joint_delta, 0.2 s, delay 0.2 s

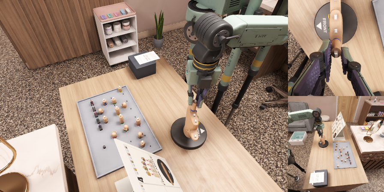R joints -111 107 69 115 66 101 110, 486 306 184, 0 0 -100, 87 -48 0, 16. Torso joints 611. Base. Camera 815 594 658, -30 -61 -74, -88 47 -3

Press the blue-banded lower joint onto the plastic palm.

R499498513505504490501484 B500500500
